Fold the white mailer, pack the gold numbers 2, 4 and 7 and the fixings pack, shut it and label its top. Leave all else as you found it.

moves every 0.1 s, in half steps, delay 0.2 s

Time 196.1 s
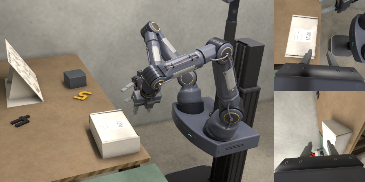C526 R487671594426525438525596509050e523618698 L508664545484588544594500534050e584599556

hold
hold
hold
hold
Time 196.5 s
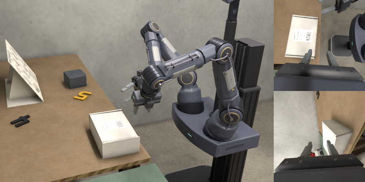C526 R487671594426525438525596509050e523618698 L508664545484588544594500534050e584599556

done
